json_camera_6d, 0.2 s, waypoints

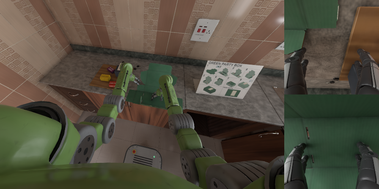R 163 44 866, 0 55 83, -98 -18 12, 126, tips 18 -74 147, 18 74 147, -18 74 147, -18 -74 146. L -102 -124 949, 7 29 95, -98 -18 12, 126, tips 18 74 146, 18 -74 147, -18 -74 147, -18 74 147. Base. Head 12 56. Camera 1640, 0 -56 -83
{"right": {"position": [0.163, 0.044, 0.866], "rotation": [-0.213, 0.814, -0.541, -0.977, -0.178, 0.117], "gripper": 0.126, "thumb": [0.018, -0.074, 0.147], "index": [0.018, 0.074, 0.147], "middle": [-0.018, 0.074, 0.147], "ring": [-0.018, -0.074, 0.146]}, "left": {"position": [-0.102, -0.124, 0.949], "rotation": [-0.208, 0.940, -0.271, -0.976, -0.180, 0.124], "gripper": 0.126, "thumb": [0.018, 0.074, 0.146], "index": [0.018, -0.074, 0.147], "middle": [-0.018, -0.074, 0.147], "ring": [-0.018, 0.074, 0.147]}, "base": [0.000, 0.000, 0.000], "head": [0.211, 0.979]}

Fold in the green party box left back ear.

{"right": {"position": [0.163, 0.048, 0.871], "rotation": [-0.215, 0.811, -0.544, -0.977, -0.179, 0.119], "gripper": 0.117, "thumb": [0.018, -0.071, 0.148], "index": [0.018, 0.072, 0.148], "middle": [-0.018, 0.071, 0.147], "ring": [-0.018, -0.072, 0.147]}, "left": {"position": [-0.104, -0.098, 0.933], "rotation": [-0.209, 0.928, -0.309, -0.976, -0.179, 0.123], "gripper": 0.126, "thumb": [0.018, 0.074, 0.146], "index": [0.018, -0.074, 0.147], "middle": [-0.018, -0.074, 0.147], "ring": [-0.018, 0.074, 0.147]}, "base": [0.000, 0.000, 0.000], "head": [0.208, 0.979]}
